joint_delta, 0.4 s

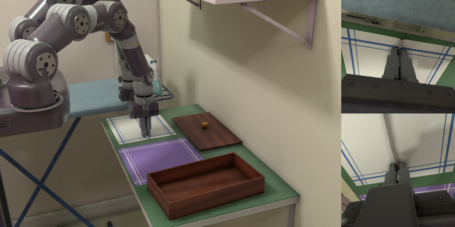R joints -38 62 20 72 1 27 -52, 418 93 13, 0 0 -100, 100 -1 0, 8. L joints 14 50 29 91 0 9 -104, 416 278 13, 0 0 -100, 100 0 0, 7. Torso joints 816. Base. Camera 72 -1252 672, 29 87 -39, 94 -33 -3

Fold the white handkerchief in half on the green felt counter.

R496498506507500491504495 L499498504506474495526495 B500500500
